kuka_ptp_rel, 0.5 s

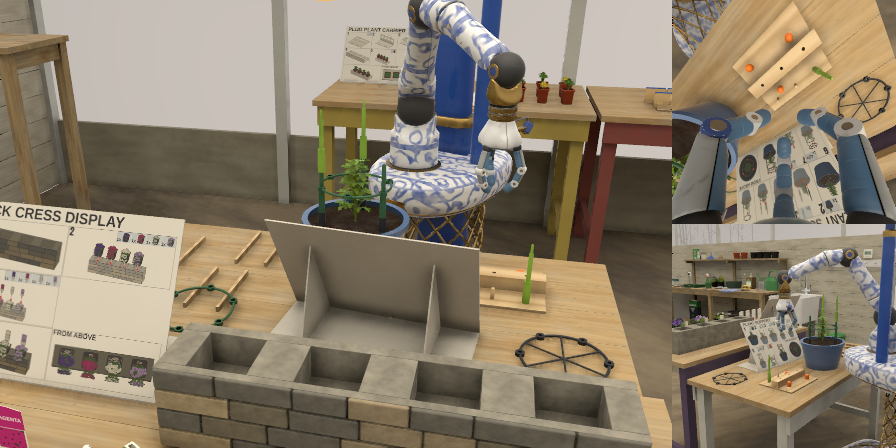R joints -28 29 31 89 -15 67 20, 372 372 276, -1 -1 -100, 75 66 -1, 35, tips 0 -26 146, 22 13 146, -22 13 146. Torso joints 484. Base. Camera 1725 886 769, -76 -53 -39, -57 82 0

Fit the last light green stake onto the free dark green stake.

PTP_REL {A1 -9.45, A2 15.71, A3 -0.54, A4 -13.08, A5 -7.29, A6 -1.06, A7 0.52}
GRIP(35.2)
